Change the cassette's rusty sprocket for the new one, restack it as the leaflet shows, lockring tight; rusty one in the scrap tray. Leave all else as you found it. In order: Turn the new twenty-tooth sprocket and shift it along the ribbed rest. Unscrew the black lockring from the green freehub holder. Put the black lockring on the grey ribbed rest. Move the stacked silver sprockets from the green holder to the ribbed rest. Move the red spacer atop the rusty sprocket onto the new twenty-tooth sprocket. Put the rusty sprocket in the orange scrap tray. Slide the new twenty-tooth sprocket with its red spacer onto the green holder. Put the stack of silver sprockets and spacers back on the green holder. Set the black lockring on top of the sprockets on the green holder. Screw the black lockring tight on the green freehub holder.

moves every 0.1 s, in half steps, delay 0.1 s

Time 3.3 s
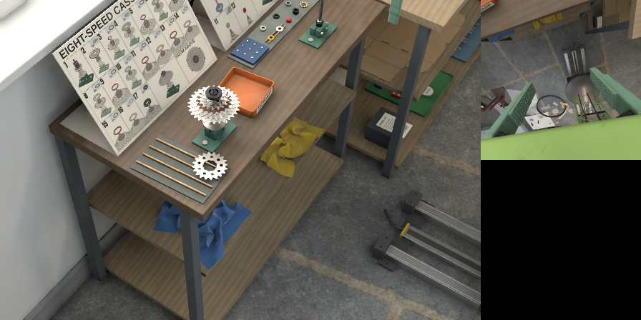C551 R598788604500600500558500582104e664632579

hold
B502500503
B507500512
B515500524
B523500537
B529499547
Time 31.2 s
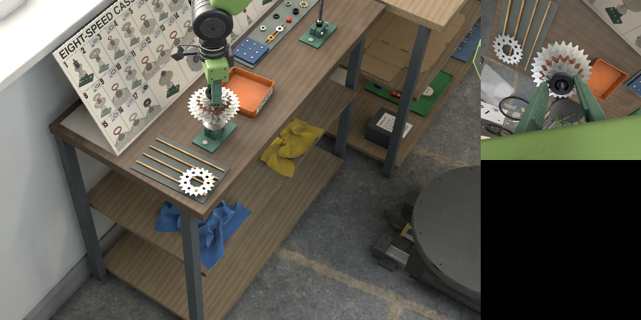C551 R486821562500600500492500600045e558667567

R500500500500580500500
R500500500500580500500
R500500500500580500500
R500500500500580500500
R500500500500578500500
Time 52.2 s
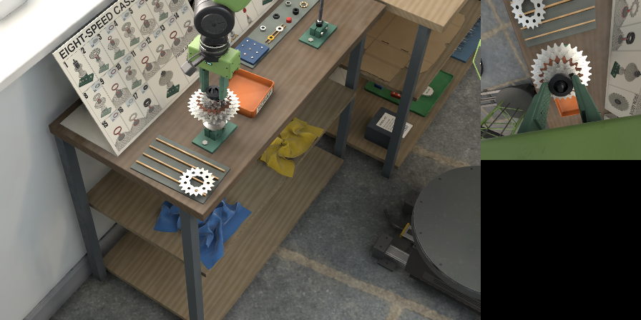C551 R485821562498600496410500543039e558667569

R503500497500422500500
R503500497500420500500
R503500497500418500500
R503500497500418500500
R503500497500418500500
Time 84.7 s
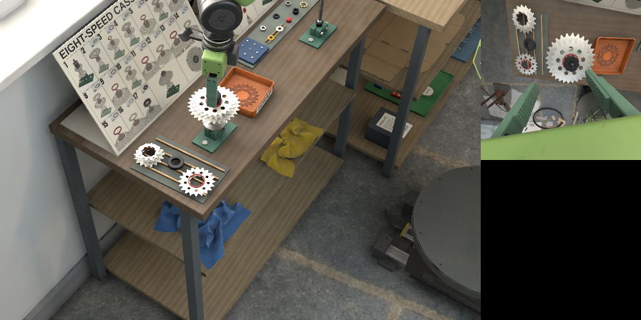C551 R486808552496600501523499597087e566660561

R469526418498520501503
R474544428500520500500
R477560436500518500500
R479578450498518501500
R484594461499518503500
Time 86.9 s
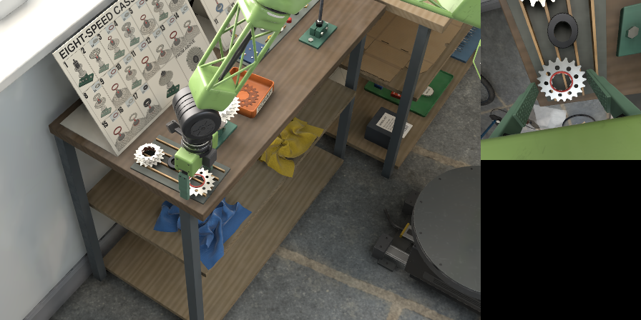C551 R475854523496600502551500586090e541695538

R500500500
R500500500500500500488
hold
R500500500
hold
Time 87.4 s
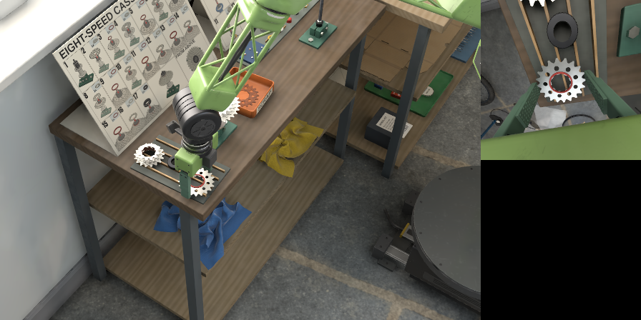C551 R475853523496600502551500586082e541695538

hold
R500500500500500500494
hold
hold
R500488500
R500474500
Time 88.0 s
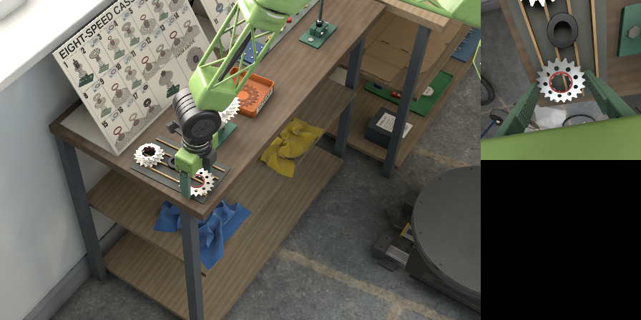C551 R475853523496600502551500586082e541694539

R500458500
R500446500
R501436502
R501432502500498500500
R501428506
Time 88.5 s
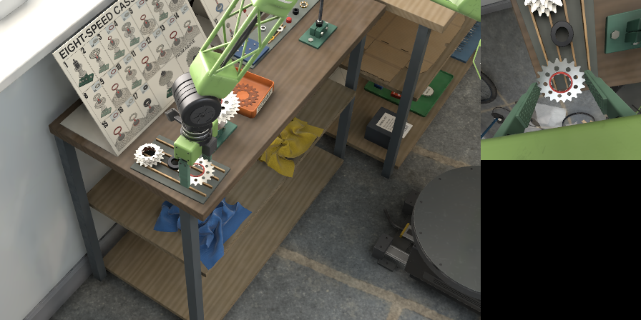C551 R475839523496600502551500586082e548684540

R502428510500498500500
R505430515500496500500
R505434520502496499500
R506440528501496497500
R506444532
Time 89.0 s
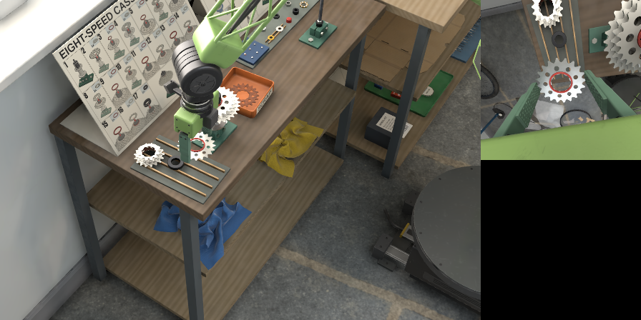C551 R476820527496600502548500588082e557672545

R510452540500498500500
R511458543500496500500
R514468549
R514474555500498500500
R514482559500496500500
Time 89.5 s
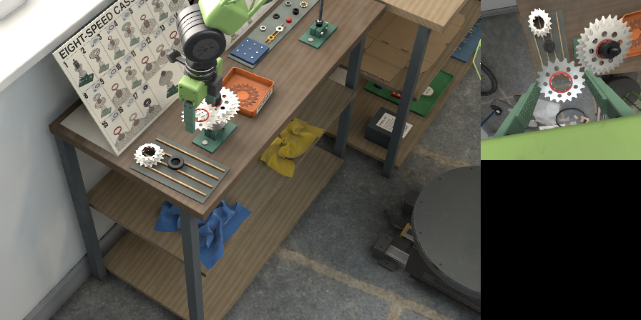C551 R479809538496600502546500589082e562665552

R516490563
R518498567500498500500
R518504567500496500500
R513514558
R509522544502498499500
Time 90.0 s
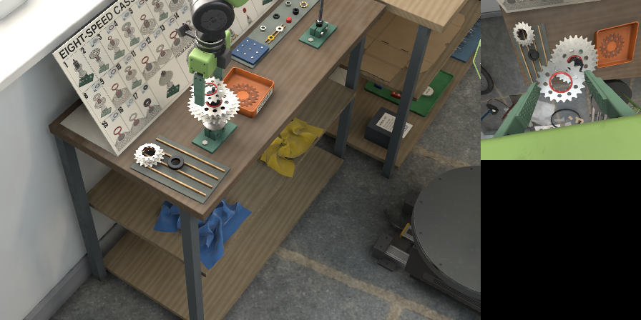C551 R483807555496600501543500590082e565660563

R508534527
R505542515
R502538508
R499528503
R500514500
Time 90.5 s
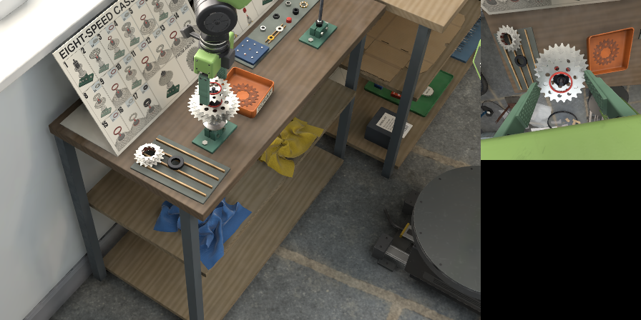C551 R485816563496600502542500591082e561664567

hold
hold
hold
R500502500500500500490
R500504500
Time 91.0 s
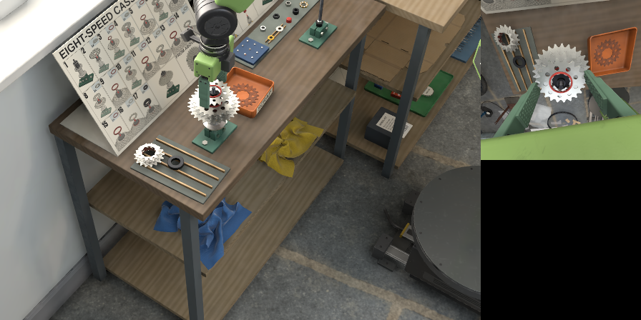C551 R485818563496600502542500591082e560665567

R500506500
R500506500
R500506500
R500506500
R502506499
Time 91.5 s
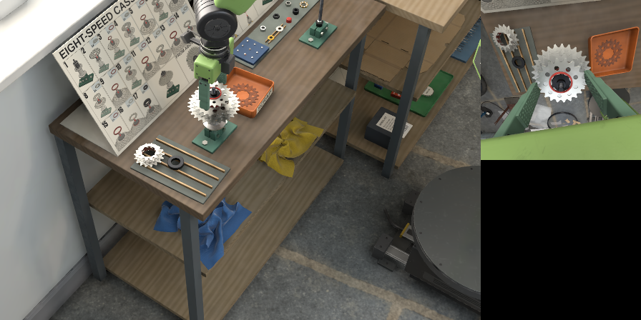C551 R485820563496600502542500591082e559666567

R500508500
R500510500
R500510500
R500510500
R498510501
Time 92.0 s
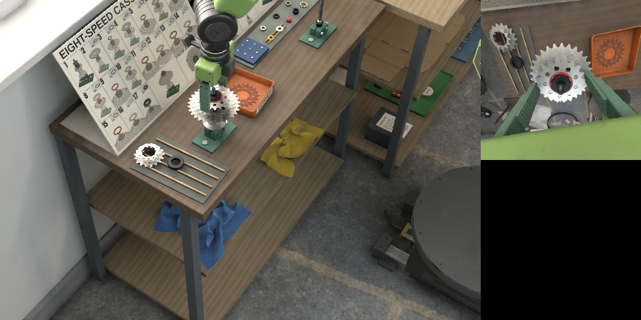C551 R485823563496600502542500591082e557667566

R500510500
R500510500
R500510500
R500506500
hold
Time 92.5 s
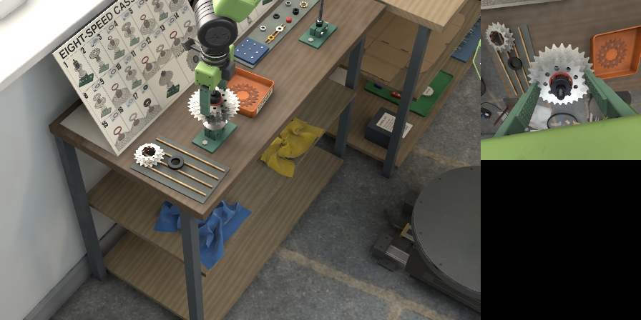C551 R485825563496600502542500591082e556669566

hold
R500500500500500500510
R500500500500500500507
hold
hold
hold
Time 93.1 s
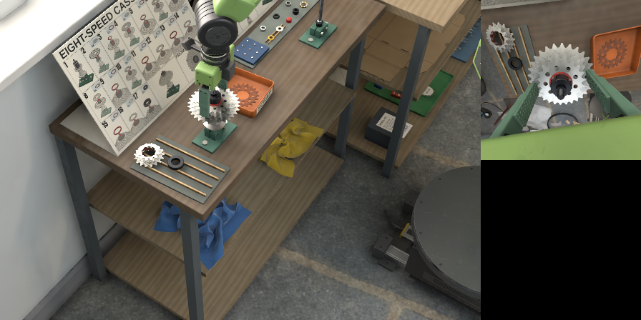C551 R485825563496600502542500591089e556669566

hold
R500478500
R498454501
R495436498
R485436491500502500497
R462450480
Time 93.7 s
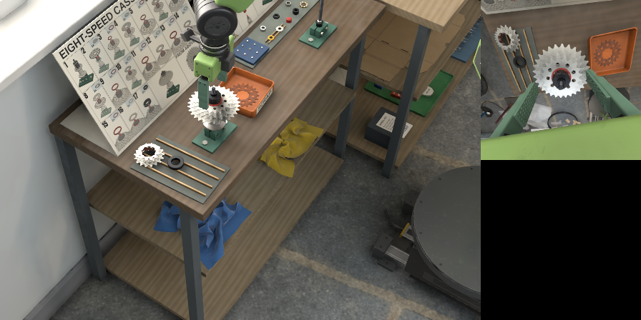C551 R484815562496600502542500591089e562663566

R435466468500504500496
R414488458500506500500
R408502454500506500500
R414518456
R421532464498504501497
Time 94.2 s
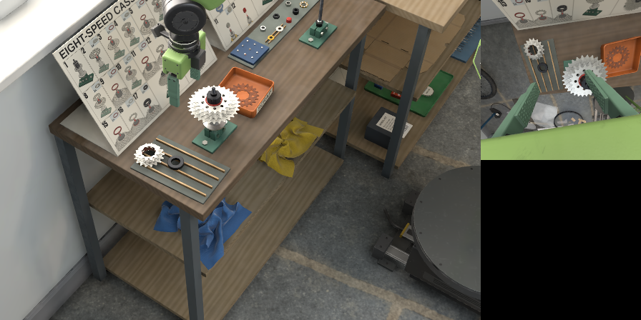C551 R464809552497600502546499589085e553673560

R433548469498506501500
R443562471
R456578476501504502500
R466590483501506502497
R477602489
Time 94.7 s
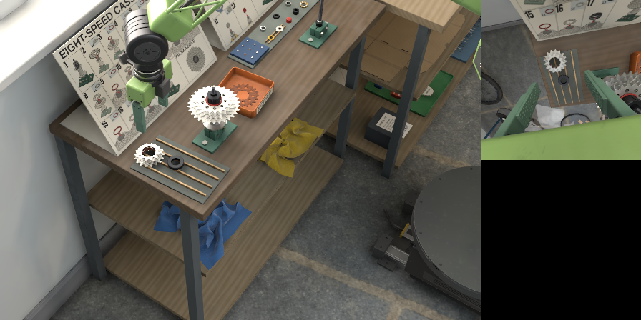C551 R449823545497600502549500587082e542689556

R486602493499502503500
R495580498499502503500
R498554501
R500526500
hold
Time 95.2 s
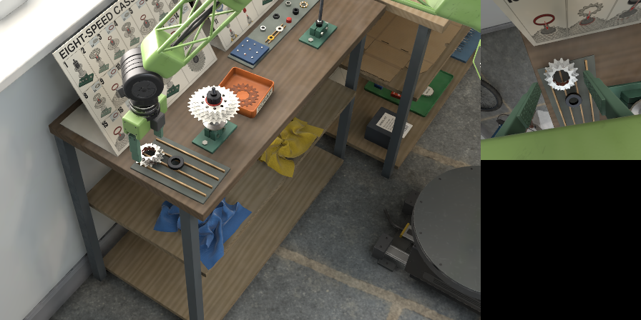C551 R446846543496600502552500586079e532705554

hold
R500500500
hold
hold
R500510500
R500520500
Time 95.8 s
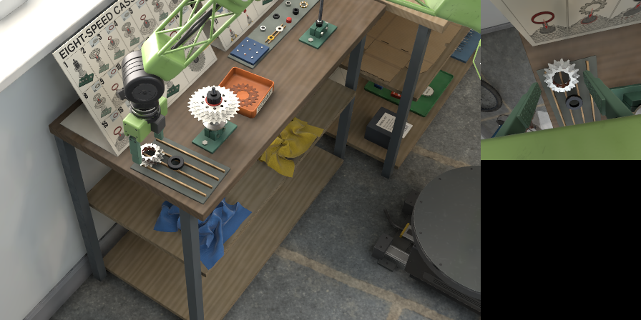C551 R446847543496600502552500586079e532705554

R500524500
R500522500
R500520500
R500516500
R500508500
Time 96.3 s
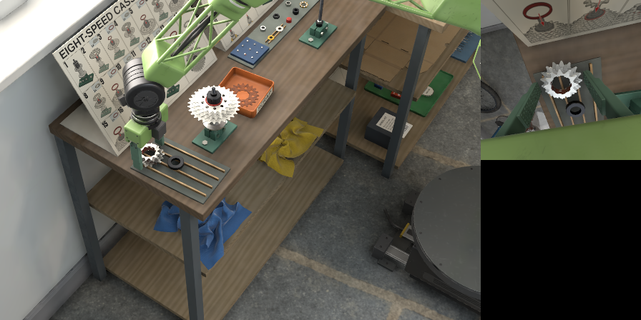C551 R446853543496600502552500586079e530709554

hold
R500502500500500500486
hold
hold
hold
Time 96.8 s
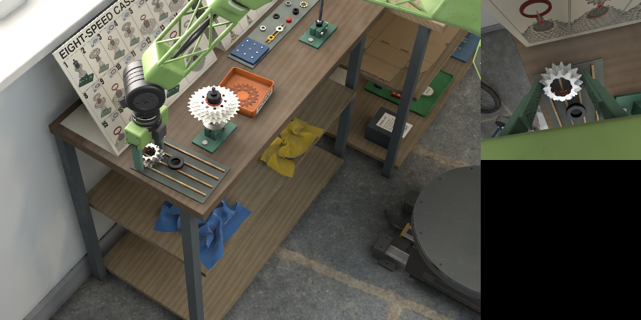C551 R446854543496600502552500586071e530710554

hold
R500500500500500500494
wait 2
R500488500
R500472500
R500454500
R500444500
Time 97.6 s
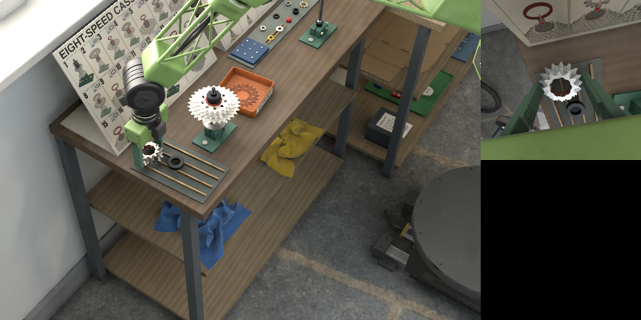C551 R446851543496600502552500586070e531708554

R501434502
R503428503501498497500
R506426504501496497500
R511428504500496500500
R517428508
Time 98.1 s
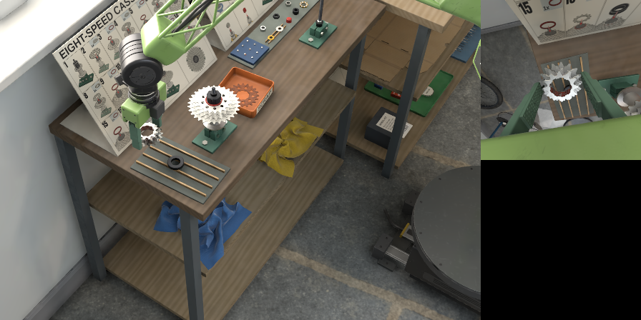C551 R446833543497600502550500586070e537697555

R520430510500496500500
R526438512
R534446515500496500500
R540452519
R543458522499498498500
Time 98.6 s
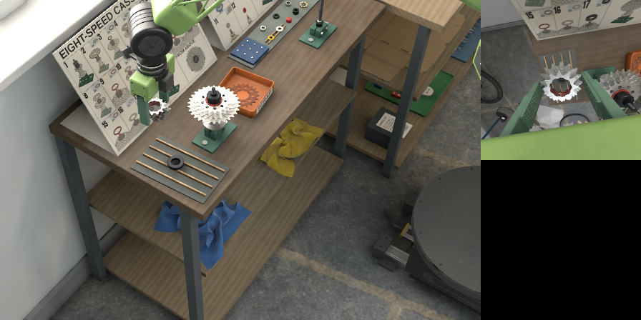C551 R453816546496600502547500588070e546682557

R548468524499496498500
R556478527
R562484529502498499500
R563492532502496499500
R565498532
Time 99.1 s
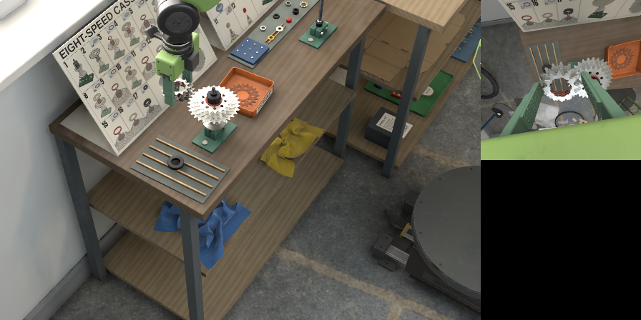C551 R469807554496600502544500590070e559666563

R563502532500496500500
R556512527
R545522521
R528536513
R515542509
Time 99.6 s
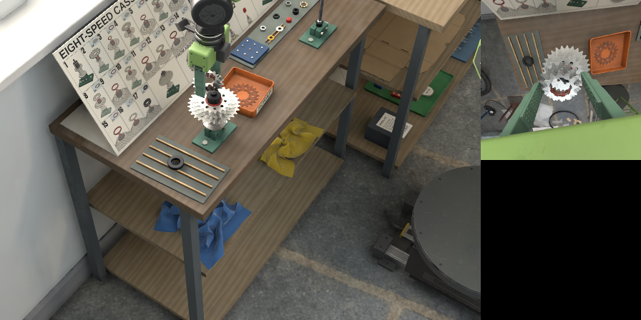C551 R484811562496600502542500591070e563662567

R506538504499498498500
R503528501
R500516500500500500500
hold
hold
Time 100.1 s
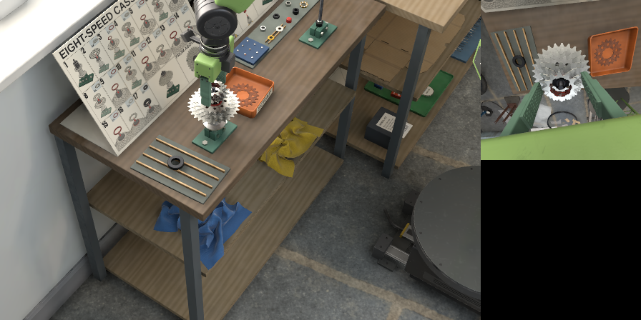C551 R485819562496600502542500591070e559665567

hold
R500500500500500500490
R500502500
R500506500
R500508500
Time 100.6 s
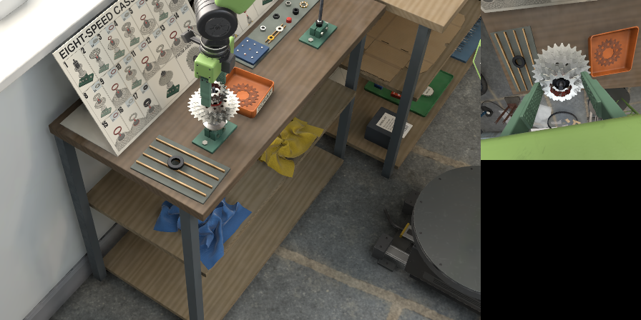C551 R485820562496600502542500591070e559666567

R500506500
R500504500
R500504500
R500508500
R500510500
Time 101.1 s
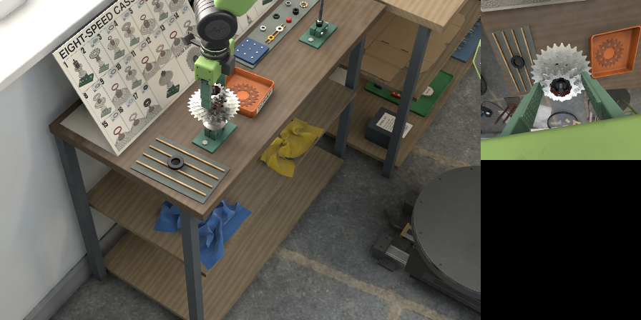C551 R485821562496600502542500591070e558667567

R500510500
R500510500
R500510500
R500510500
hold
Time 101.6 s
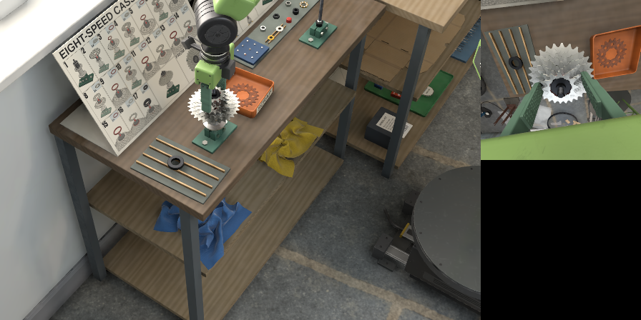C551 R485824562496600502542500591070e557668567

hold
hold
R500502500500500500510
R500500500500500500507
hold
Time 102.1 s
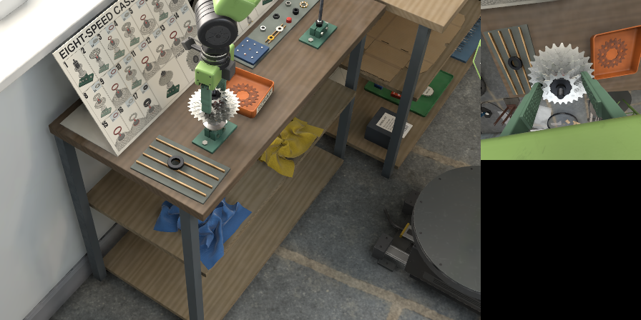C551 R485824562496600502542500591077e557668566

hold
hold
hold
R500478500
R497452499
R492434493
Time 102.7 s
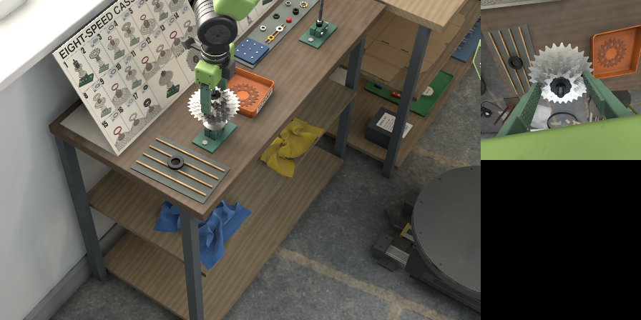C551 R485823562497600502542500591077e557667567

R485438483500502500491
R464456461500504500500
R446478441500506500486
R439506434500506500500
R442524436500504500495
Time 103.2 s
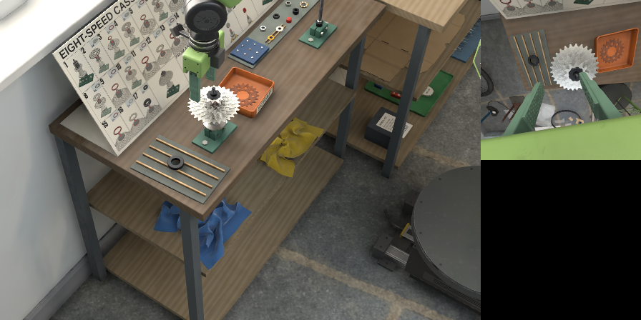C551 R476810552496600502545500589063e559666560

R450546444500504500500
R456566452500506500493
R465582463499506503500
R474598472499506503495
R483608482
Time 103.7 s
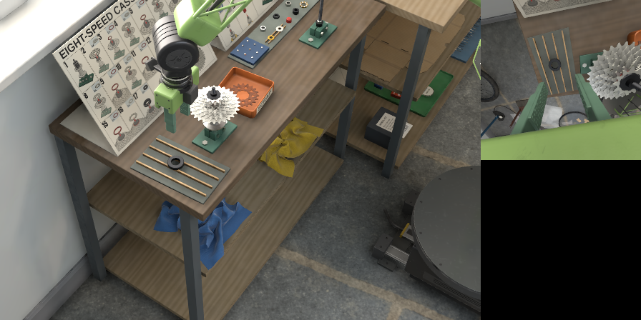C551 R465823540497600502549500587051e549680553

R491610491500504500500
R498586496
R499558498
R500526500
R500510500
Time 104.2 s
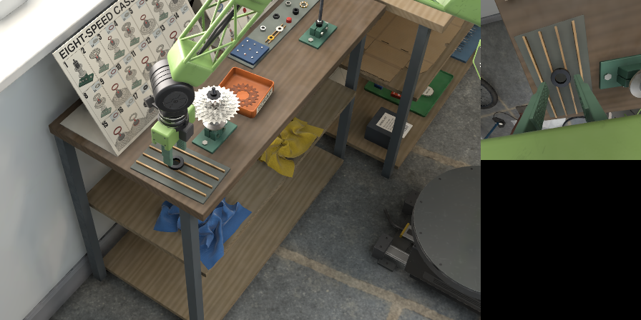C551 R462848537497600502552500586046e538697549

hold
hold
hold
R501512497
R501524497
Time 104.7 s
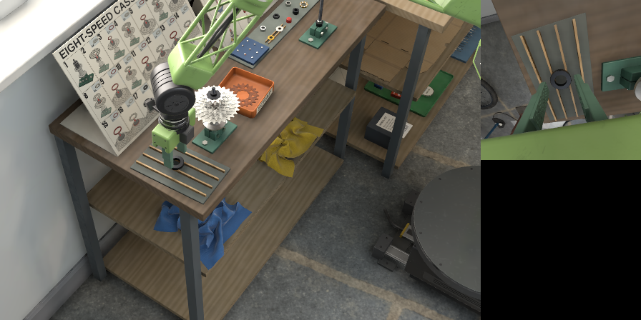C551 R462850537496600502551500586046e537697549

R501528497
R500522500
R500514500
R500506500
hold
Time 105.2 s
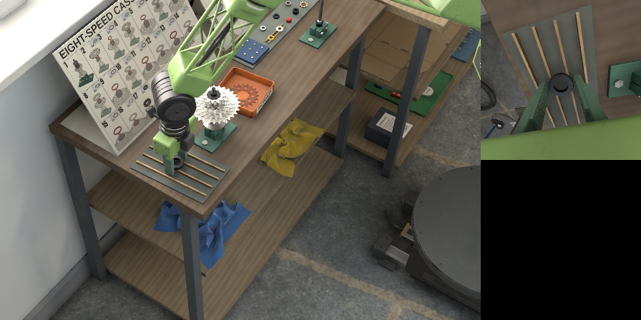C551 R462855537496600502551500586046e535701548

R500500500500500500488
hold
hold
hold
hold
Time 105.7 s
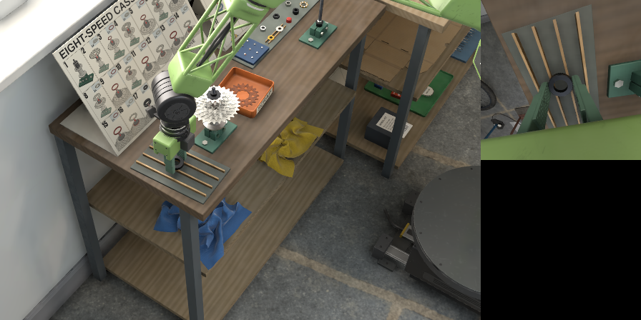C551 R462855537496600502551500586039e535701548

R500500500500500500494
hold
hold
R500478500
R500456500500494500500
R500438500500474500500
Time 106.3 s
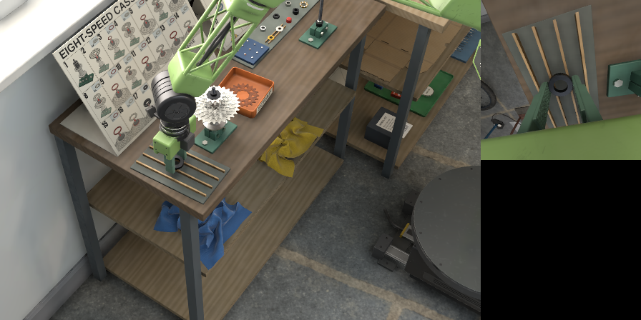C551 R462852537496600502551500586039e537698549

R500432500500452500500
R503436501500440500500
R503448501500436500500
R501458502500434500500
R502458504500432500500
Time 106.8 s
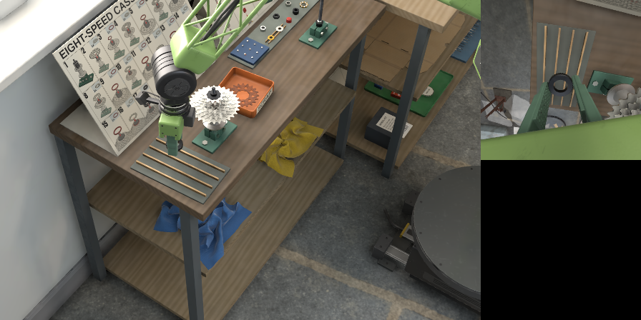C551 R463836537495600500503500600039e543687551

R504458505500432500500
R505460506500432500500
R508460507502432499500
R509460509502432499500
R509464509499432498500
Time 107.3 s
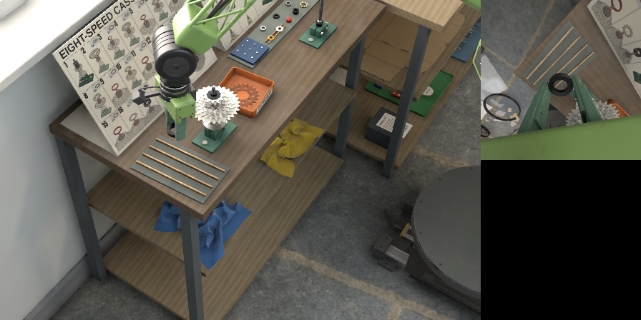C551 R464825538496600498441499581039e548680554

R512462512499434498500
R514464516500434500500
R516466517500432500500
R518470520500432500500
R522472523500432500500
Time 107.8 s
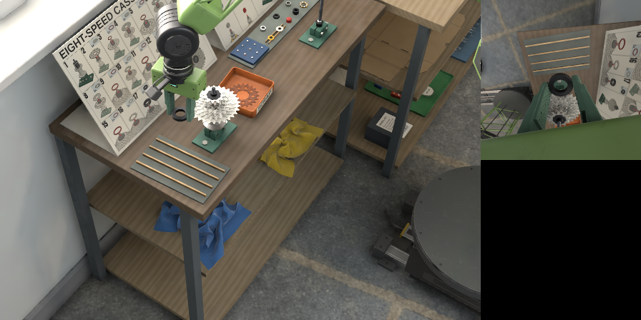C551 R468816542499600496406500535039e553674557

R523476525500432500500
R523480527500432500500
R527484529500432500500
R527490529501432497500
R528492531502432499500
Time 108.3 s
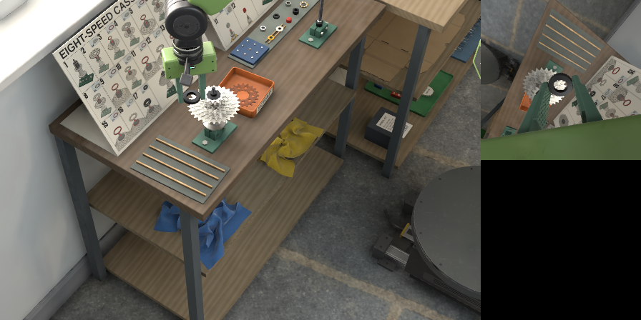C551 R475809550501600496407500464039e558667562

R528496531500432500500
R529500533500434500500
R529508533500434500500
R528522531500438500500
R525534530500448500500
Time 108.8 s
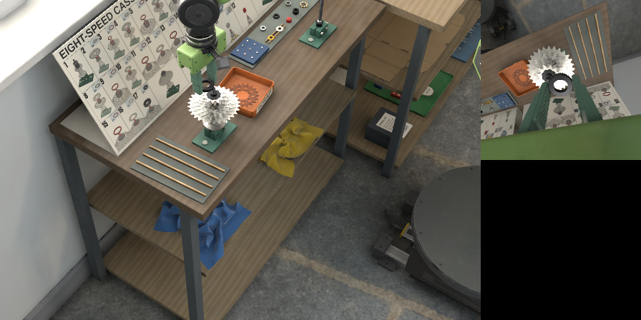C551 R482809558503600497442500419039e561664566

R513544518500464500500
R505544506502480499500
R502534499
R500520500500498500500
hold
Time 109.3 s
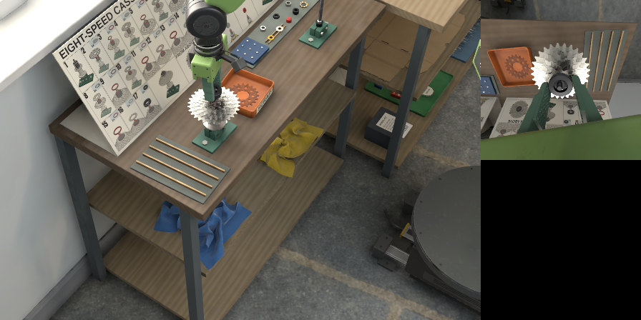C551 R485820562504600499468501405039e556668567

R501500497498500501505
R502500499500500500500
hold
hold
hold
R502500499497538499504
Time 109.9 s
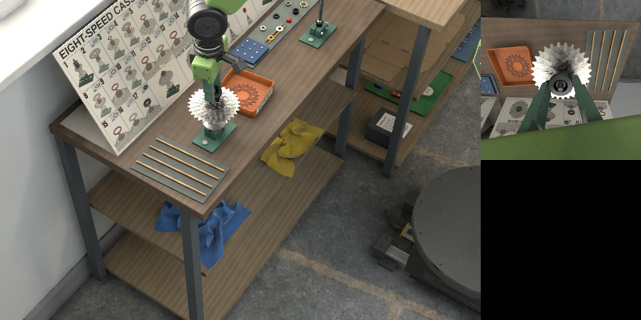C551 R485820563504600500468501405039e557668568

R502502499497578499500
R502502499497588499500
R502500499500586500500
R502500499500584500500
R502500499499582498500
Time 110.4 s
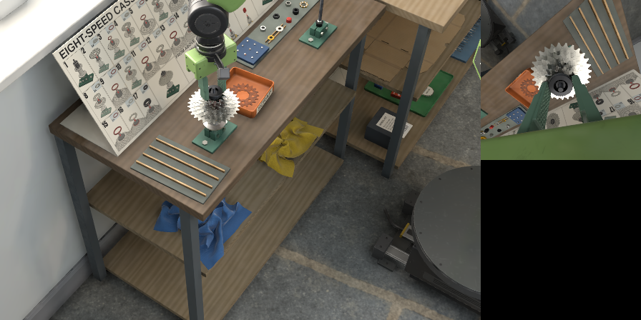C551 R485820563502600496411500454039e557668569

R502500499499582498500
R502500499500580500500
R502500499500578500500
R502500499499578498500
R501500497499576498500
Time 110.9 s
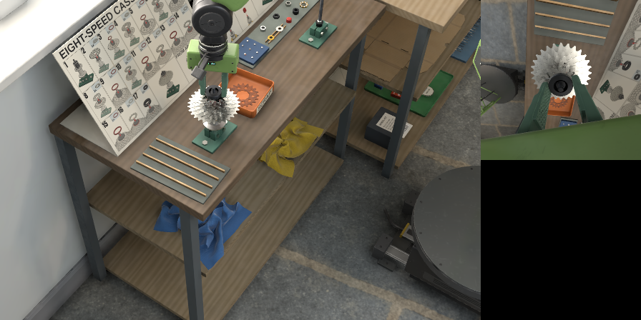C551 R485820562499600495402500521039e558667569

R501500497499574498500
R501500497499574498500
R501500497499574498500
R501500497499574498500
R501500497499574498500
